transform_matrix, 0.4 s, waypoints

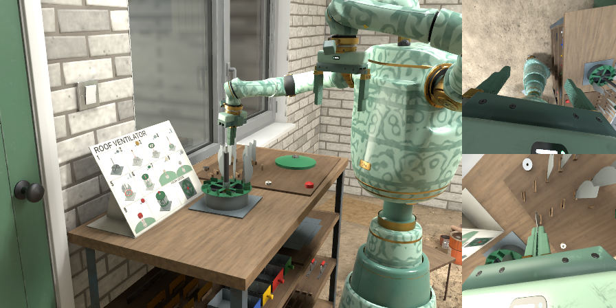R 462 -441 166, 4 -11 -99, -91 -41 1, 1. L 422 260 433, 0 0 -100, 43 -90 0, 110. Base. Camera 1010 1202 621, -30 -91 -28, -95 32 0
right matrix: 0.406 -0.913 0.045 0.462 -0.906 -0.408 -0.114 -0.441 0.122 0.006 -0.992 0.166; gripper: 0.001
left matrix: 0.905 0.426 0.001 0.422 0.426 -0.905 0.001 0.260 0.001 -0.001 -1.000 0.433; gripper: 0.110
base: 0.000 0.000 0.000

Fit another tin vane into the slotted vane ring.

right matrix: 0.720 -0.667 0.192 0.577 -0.643 -0.745 -0.175 -0.326 0.260 0.003 -0.966 0.204; gripper: 0.000
left matrix: 0.905 0.426 0.001 0.422 0.426 -0.905 0.000 0.260 0.001 0.000 -1.000 0.433
